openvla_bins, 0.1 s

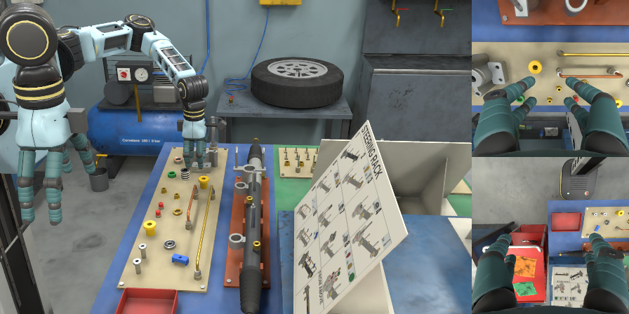R -252 45 647, 0 88 48, 6 -48 88, 112, tips 19 -66 131, 19 66 131, -19 66 131, -19 -66 131. L -119 6 1327, -1 88 47, -6 47 -88, 44, tips 19 30 131, 19 -30 131, -19 -30 131, -19 30 131. Base. Camera 757, 0 -88 -47

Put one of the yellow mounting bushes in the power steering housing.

128 128 128 128 128 128 255 128 128 128 128 128 128 128 128 128 128 128 128 128 134 137 128 128 128 101 128 128 128 128 128 128 128 128 128 128 128 128 128 128 128
